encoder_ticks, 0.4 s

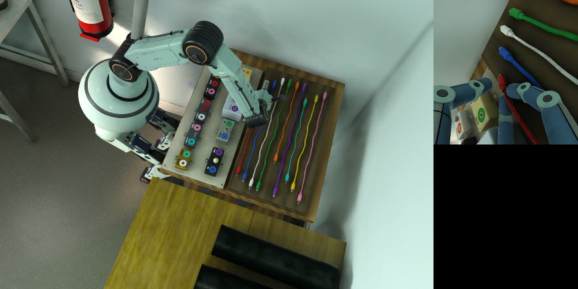R joints 6 31 103 65 67 37, 464 154 849, -1 83 -56, 1 -56 -83, 16, tips 0 -28 146, 9 5 147, -8 5 147. Torso joints 158. Base. Camera 456 -778 2196, -7 43 -90, 95 31 8
2119,2405,3224,2792,2809,2464,16,0,-28,146,9,5,147,-8,5,147,158,0,0,2048

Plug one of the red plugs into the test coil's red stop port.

2119,2405,3224,2792,2809,2464,11,0,-20,146,8,5,147,-8,5,147,158,0,0,2048
